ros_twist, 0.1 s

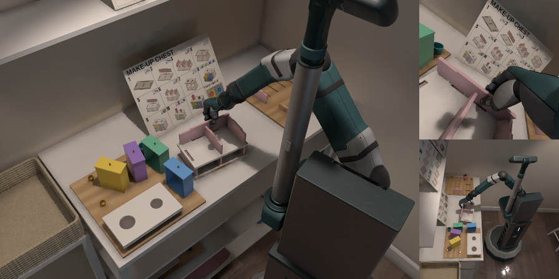R 158 597 909, -10 0 -99, 33 94 -3, 2, tips 16 37 124, 21 55 125, 5 55 125. Base. Camera -706 -86 1980, 54 43 -73, 62 -78 0

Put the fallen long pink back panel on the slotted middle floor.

twist: {linear: {x: -0.001, y: 0.000, z: -0.024}, angular: {x: 0.00, y: 0.00, z: 0.00}}
gripper: {position: 0.000}
thumb: {thumb_x: 0.000, thumb_y: 0.000, thumb_z: 0.000}
index: {index_x: 0.000, index_y: 0.000, index_z: 0.000}
middle: {middle_x: 0.000, middle_y: 0.000, middle_z: 0.000}
cmd_vel: {linear: {x: 0.000, y: 0.000}, angular: {z: 0.00}}
